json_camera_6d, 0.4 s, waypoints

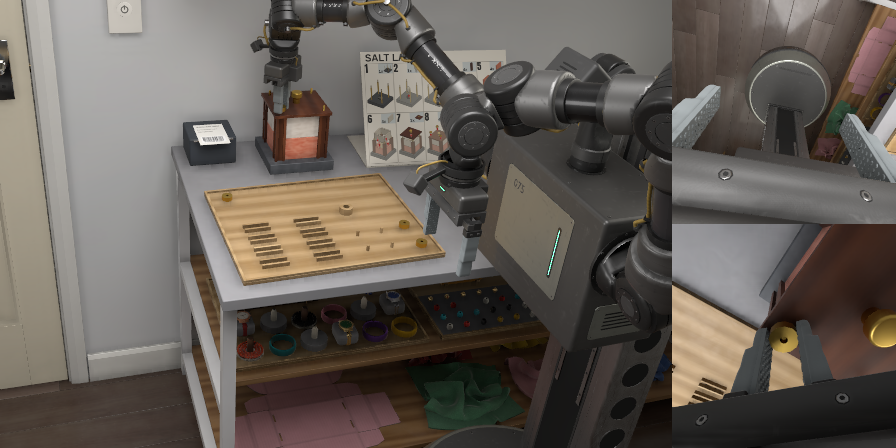R -135 -292 2003, -8 85 52, 40 -45 80, 24. L 173 36 1265, -8 85 52, -33 -52 79, 110. Base. Camera 982, 8 -85 -52
{"right": {"position": [-0.135, -0.292, 2.003], "rotation": [-0.913, -0.269, 0.305, 0.400, -0.454, 0.796], "gripper": 0.024}, "left": {"position": [0.173, 0.036, 1.265], "rotation": [-0.941, 0.109, -0.320, -0.329, -0.515, 0.792], "gripper": 0.110}, "base": [0.000, 0.000, 0.000]}

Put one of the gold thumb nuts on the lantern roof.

{"right": {"position": [-0.136, -0.291, 2.003], "rotation": [-0.764, -0.385, 0.518, 0.641, -0.360, 0.678], "gripper": 0.034}, "left": {"position": [0.172, 0.036, 1.265], "rotation": [-0.941, 0.109, -0.320, -0.329, -0.515, 0.792], "gripper": 0.110}, "base": [0.000, 0.000, 0.000]}
